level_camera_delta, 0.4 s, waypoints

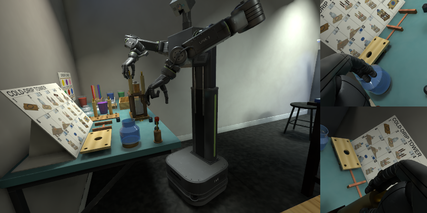R -182 19 882, -1 100 -2, -63 -3 -78, 21, tips 13 22 105, 21 55 105, 5 56 106, -8 36 47, -19 35 42. L -20 127 611, 0 100 0, 100 0 3, 65, tips 13 0 105, 20 -78 105, 5 -78 105, -8 -34 55, -18 -33 50. Base. Camera 1032, -2 24 97, 100 7 0

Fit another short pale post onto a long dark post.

R500500500500500500513t500494500i500508500m500506500r500499505l501499503 L500500500500500500501t500500500i500500500m500500500r500500500l501500499 B500500500
